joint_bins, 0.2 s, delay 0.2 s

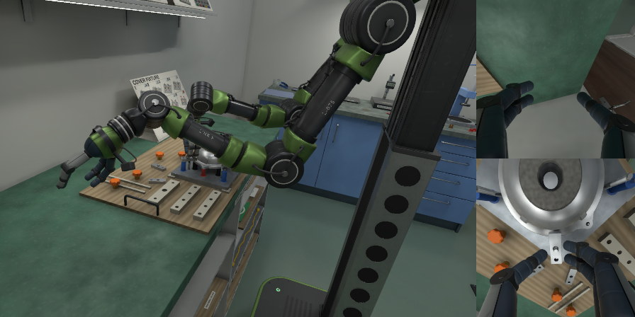R joints -36 27 78 -39 -94 -107, 574 59 101, 0 2 -100, -73 68 1, 24, tips 0 -21 145, 12 20 147, -12 20 147. L joints 19 16 98 -44 -65 -106, 638 504 182, 50 26 -83, 5 94 33, 66, tips 0 42 145, 12 -41 146, -12 -42 146. Torso joints 707. Base. Camera 142 983 560, 23 -88 -41, -94 -31 12

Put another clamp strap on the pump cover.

145 116 154 129 122 126 49 128 128 128 128 128 128 128 128 128 108 135 124 123 101 128 71 128 127 128 128 129 128 128 129 128 128 128 128 128
